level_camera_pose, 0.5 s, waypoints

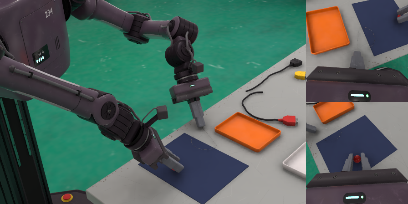R 4 733 875, 62 76 17, 26 0 -97, 22. L 81 745 1061, 23 77 -59, -93 0 -36, 0. Base. Camera 761, -4 53 85, 100 7 0
R501683469562576517526500403022 L520686515523577441407500464000 B500500500

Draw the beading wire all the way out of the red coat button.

R501683469562576517526500403014 L520686515523578441407500464022
